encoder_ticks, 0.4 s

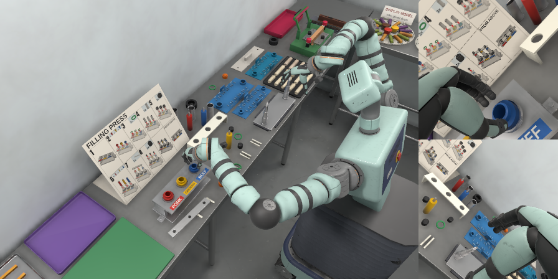R joints 157 50 -81 106 -111 113 -127, 405 11 344, 0 0 -100, 100 0 0, 81, tips 13 -10 103, 18 89 104, 3 90 105. L joints 82 96 -59 99 105 -67 46, 597 395 124, -1 -3 -100, -100 4 1, 30, tips 13 -18 104, 18 -61 106, 3 -61 105. Torso joints 124. Base. Camera 60 1016 1181, 40 -53 -75, -80 -60 0
3832,2618,1129,3257,790,3330,604,81,13,-10,103,18,89,104,3,90,105,2986,3138,1377,3176,3247,1287,2573,30,13,-18,104,18,-61,106,3,-61,105,124,0,0,2048

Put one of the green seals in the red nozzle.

3832,2618,1129,3257,790,3330,604,81,13,-10,103,18,89,104,3,90,105,3000,3138,1384,3169,3265,1262,2573,33,13,-17,104,17,-62,106,3,-63,105,124,0,0,2048
